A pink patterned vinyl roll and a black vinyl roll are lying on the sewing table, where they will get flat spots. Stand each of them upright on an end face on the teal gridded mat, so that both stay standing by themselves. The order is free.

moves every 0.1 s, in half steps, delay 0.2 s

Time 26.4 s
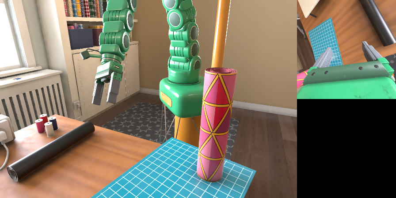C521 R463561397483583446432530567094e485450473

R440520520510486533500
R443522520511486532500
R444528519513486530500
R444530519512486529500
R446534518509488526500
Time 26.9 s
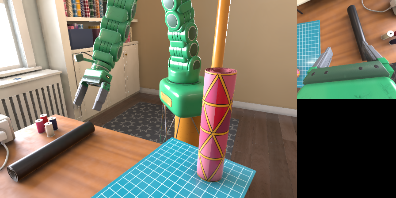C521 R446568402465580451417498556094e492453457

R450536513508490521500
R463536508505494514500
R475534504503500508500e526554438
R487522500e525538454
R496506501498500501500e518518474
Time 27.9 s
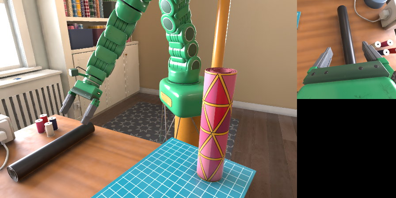C521 R434578405456577453414481548094e498469440

R472536469500498500500
R469546466500498500490e473546460
R465554464e470554457
R464554462498500501489e473558458
R473552470
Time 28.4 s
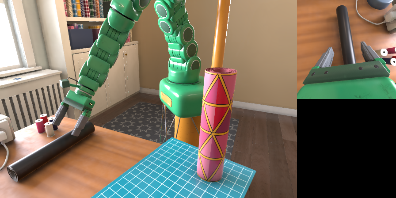C521 R428587397457577453414481547084e491476435

R480542480
R485532486
R488526491
R493514498500500500500
hold
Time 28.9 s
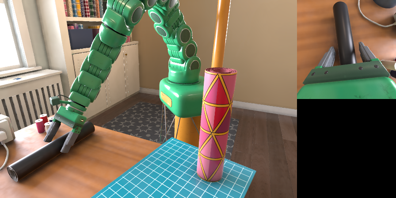C521 R421599389457576452414481547074e484489429

R500502503
R500502503500500500460
R500500503500500500460
R500500503500500500460
R498502501500500500460
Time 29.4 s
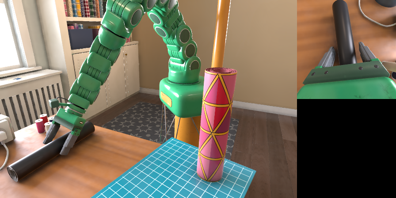C521 R421599389457577453414481547060e484489428

R498502501500500500490
R500502503500500500490
R500500503500500500490
R498490501
R500476500
R498460501
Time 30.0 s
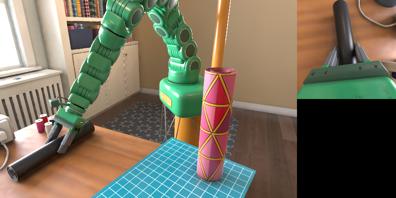C521 R421598389456577453414480547051e484489429

R500448503
R500452503
R498464501
R500480500
hold
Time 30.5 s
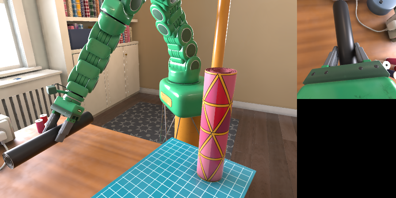C521 R421586390456577453414480547051e484477433

R498500501
hold
R500498500499500498500
R504490499494504495500e493490500
R509482498490510490500
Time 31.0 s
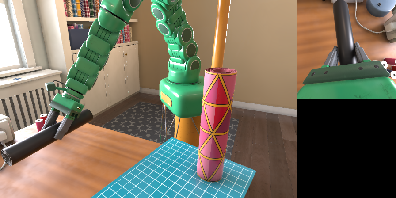C521 R421585389457577452414481547051e483476434

R514474495488516484500
R518468491484520479500
R527466490483520478500
R532466486482520476500
R534466485482522476500
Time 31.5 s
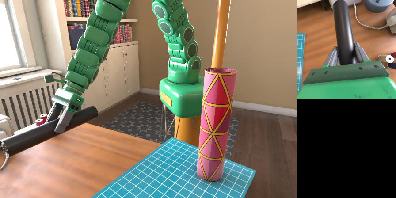C521 R425578388460577449420498560051e479469441

R534466485482522476500
R538466481484522475500
R541470482484522475500
R542474483484522475500
R546474481485520474500
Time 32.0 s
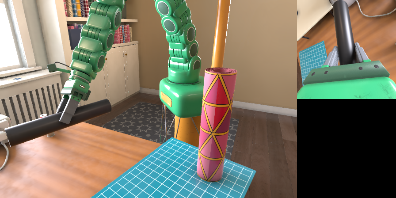C521 R436568382467576444439528574051e478460453

R547476480485520474500
R547476480485522474500
R547478480485522474500
R548480481487520472500
R550484480488520471500
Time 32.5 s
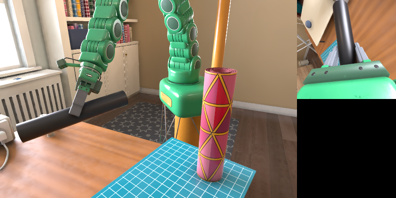C521 R450561376474575440466551579051e481456457

R550486480488522471500
R550486480487522472500
R548486481487520472500
R547488482488520471500
R546490481490520470500
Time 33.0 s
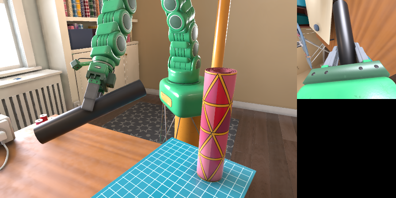C521 R464557370481574436498565576051e485454458

R546490481490520470500
R546490481490520470500
R544492482491520472500
R542494483491520472500
R541494484490520470500
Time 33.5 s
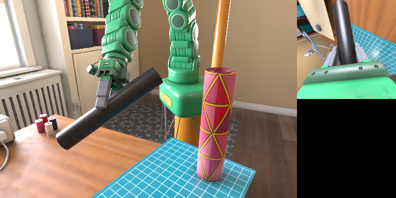C521 R477554365489573432531567567051e488454457

R538496484492520469500
R536498485494520469500
R535500486494520469500
R533500488494518469500
R532502489494518469500
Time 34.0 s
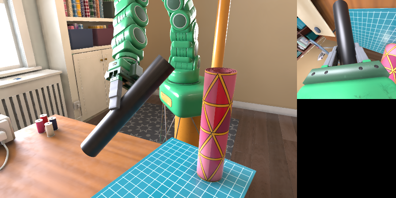C521 R487553360495571429559559555051e488455457

R530502490494520469500
R527502490494520469500
R526504491496518468500
R524506492496518468500
R522506493496518468500
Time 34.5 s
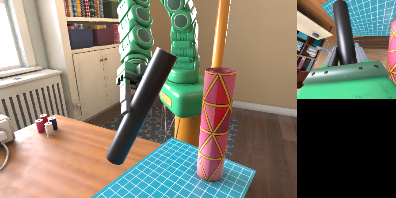C521 R496554356503567426585537538051e486461457

R522508493499518468500
R522510493499518468500
R521514492497516470500
R518522494498514474500
R515530496500510480500
